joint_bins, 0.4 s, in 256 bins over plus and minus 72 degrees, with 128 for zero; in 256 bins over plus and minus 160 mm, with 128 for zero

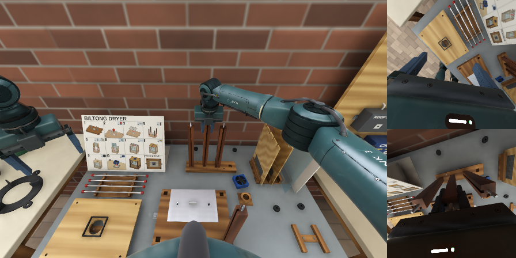R joints 83 5 -91 46 -100 78 -136, 629 -59 276, 15 -1 -99, -4 -100 0, 26. L joints 46 73 -32 112 84 -108 71, 390 389 372, 0 0 -100, 63 -77 0, 110. Torso joints 495. Base. Head 0 40. Camera 115 0 712, 77 0 -64, 0 -100 0

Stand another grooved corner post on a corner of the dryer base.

132 136 127 156 125 137 177 28 128 128 128 128 128 128 128 255 128 128 128 128 128 128
